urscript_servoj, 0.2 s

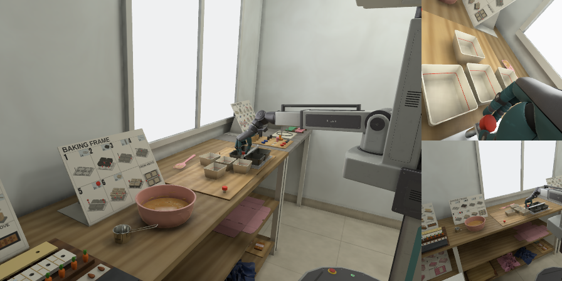R joints 1 83 130 33 -65 -65, 705 91 91, -1 0 -100, 58 81 -1, 18, tips 15 31 122, 24 64 123, 7 64 123, -8 29 70, -16 30 60. Torso joints 686. Base. Camera -222 1418 570, 64 -72 -25, -74 -67 4
servoj([0.0146, 1.4476, 0.130, 0.5807, -1.1279, -1.1278])
rq_move(205)
set_thumb([0.015, 0.031, 0.122])
set_index([0.024, 0.064, 0.123])
set_middle([0.007, 0.064, 0.123])
set_ring([-0.008, 0.029, 0.070])
set_little([-0.016, 0.030, 0.060])
set_torso([0.686])
set_base([0.000, 0.000, 0.0000])

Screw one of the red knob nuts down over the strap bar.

servoj([-0.0427, 1.4404, 0.093, 0.3552, -0.8901, -0.6127])
rq_move(246)
set_thumb([0.017, 0.048, 0.116])
set_index([0.022, 0.054, 0.121])
set_middle([0.006, 0.055, 0.119])
set_ring([-0.008, 0.028, 0.066])
set_little([-0.016, 0.030, 0.059])
set_base([0.000, 0.000, 0.0001])
